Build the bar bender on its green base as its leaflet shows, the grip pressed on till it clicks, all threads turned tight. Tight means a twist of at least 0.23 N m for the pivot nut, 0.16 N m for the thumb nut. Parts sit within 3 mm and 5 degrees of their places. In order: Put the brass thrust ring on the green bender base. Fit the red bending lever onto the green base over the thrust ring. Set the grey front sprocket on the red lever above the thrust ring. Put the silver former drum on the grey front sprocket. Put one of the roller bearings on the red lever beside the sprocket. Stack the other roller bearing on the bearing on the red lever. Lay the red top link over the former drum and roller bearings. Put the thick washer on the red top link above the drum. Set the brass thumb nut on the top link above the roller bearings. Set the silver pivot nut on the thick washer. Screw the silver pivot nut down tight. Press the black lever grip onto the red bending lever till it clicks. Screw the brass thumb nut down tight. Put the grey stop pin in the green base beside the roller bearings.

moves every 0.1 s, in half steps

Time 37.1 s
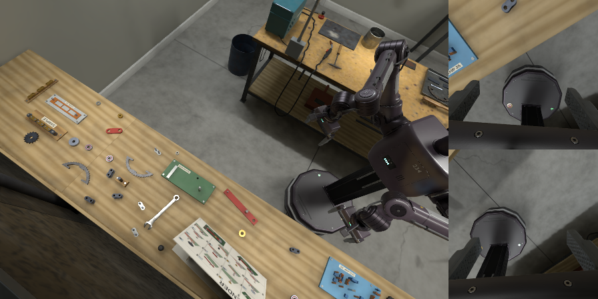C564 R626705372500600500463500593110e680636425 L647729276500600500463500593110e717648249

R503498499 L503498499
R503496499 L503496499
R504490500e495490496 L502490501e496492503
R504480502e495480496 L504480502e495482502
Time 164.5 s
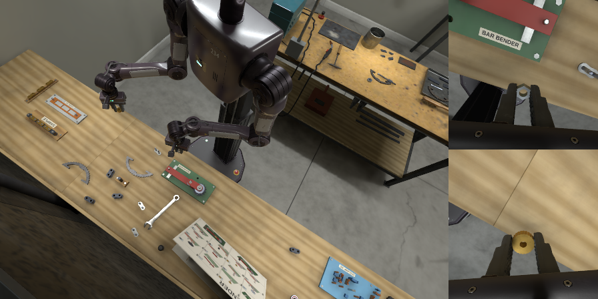C564 R392765424500600500400500492026e472705450 L476765368500600500403500523016e565705366

R588490427 L545492433500422500500
R588498427500500500500 L544498437500422500500
R588498427 L544500437498422499500
R587500429 L543500434498424499500
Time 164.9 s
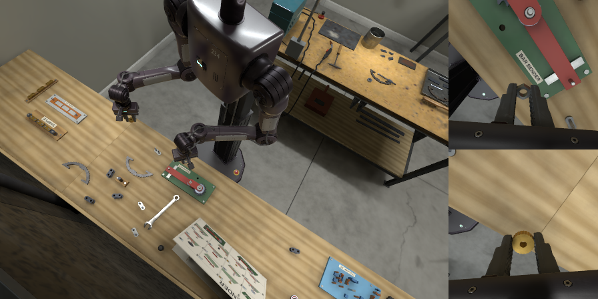C564 R412764408499600500400499492026e484705451 L485764353500600500407500463016e572704369

R581500432 L544500432500424500500
R566500445 L543500434500422500500
R547500463 L542498436500422500500
R525498481 L544498437498424499500
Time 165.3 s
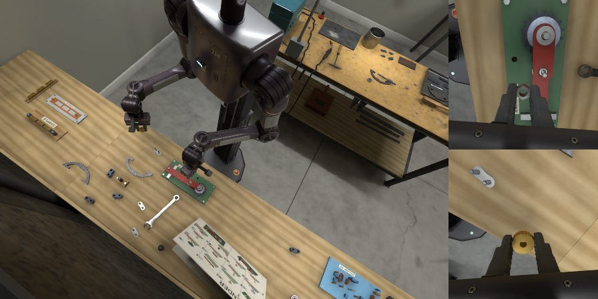C564 R426764396499600500400499492026e487705456 L495764338499600500444500417016e572703374

L541498438498426499500
L538500443500432500500
L532500451500442500500
L520498472498466499500
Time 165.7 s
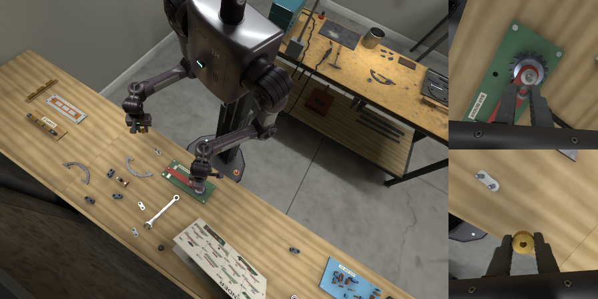C564 R427764395500600500400500492026e487705455 L503765325499600500492500400016e569704376

hold
hold
L501500503500500500500
hold
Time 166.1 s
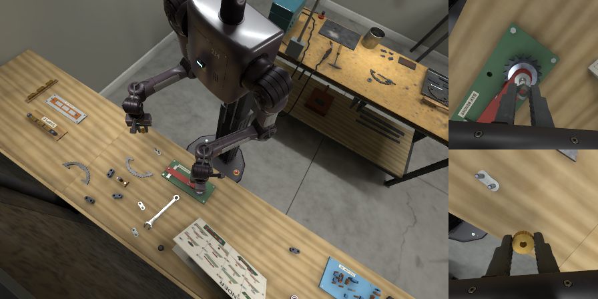C564 R427764395500600500400500492026e487705455 L503764324500600500497500400016e569704375

hold
hold
R499500502
L501500503
hold
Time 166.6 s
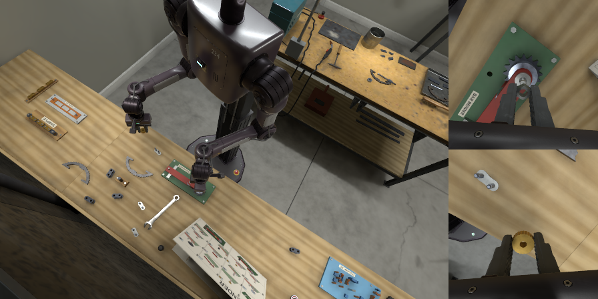C564 R426764395500600500400500492026e487705456 L503765324500600500497500400016e569704376

hold
hold
L500520500
L497540501
L498530504500500500500
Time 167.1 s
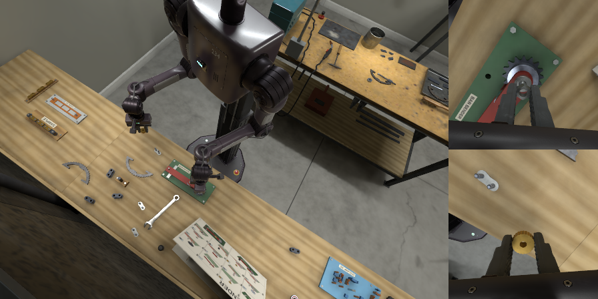C564 R427764395500600500400500492026e487705456 L503769324500600500497500400016e564704380

hold
hold
L502498501500500500500
hold
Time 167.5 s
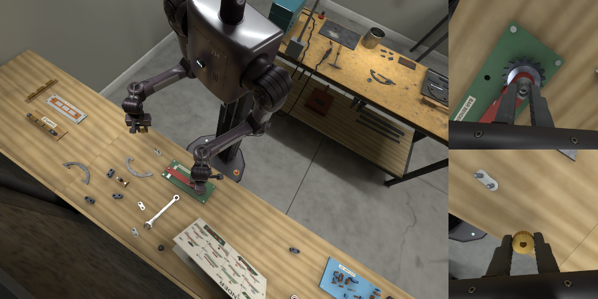C564 R426764395500600500400500492026e487705456 L503770325500600500497500400016e563704381

hold
L500502500
L502504501
L502504501
